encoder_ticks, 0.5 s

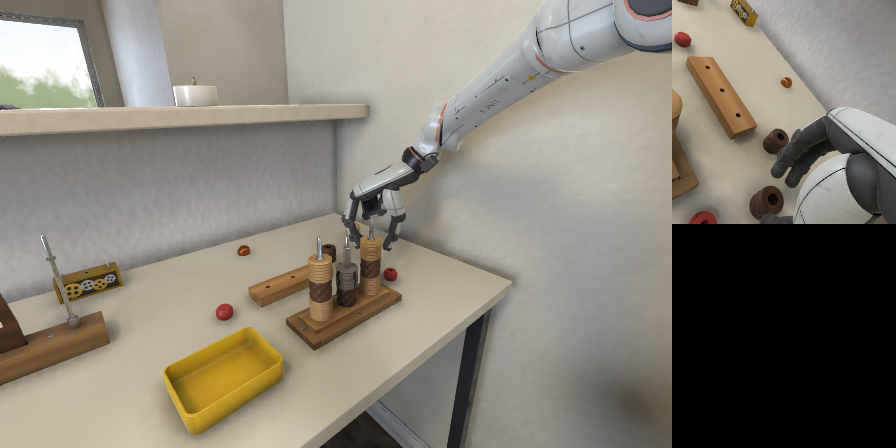R joints 33 23 90 24 63 -99, 650 -226 58, 1 0 -100, 88 47 0, 43, tips 21 34 176, 34 98 177, 9 99 177, -15 59 82, -32 59 74. Torso joints 347. Base. Camera 186 276 360, 72 -60 -36, -65 -76 -1
2419,2315,3071,2318,2762,927,43,21,34,176,34,98,177,9,99,177,-15,59,82,-32,59,74,347,0,0,2048

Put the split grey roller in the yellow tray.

2400,2213,3058,2236,2860,998,47,21,32,176,33,100,177,9,100,177,-15,57,94,-30,56,84,347,0,0,2048
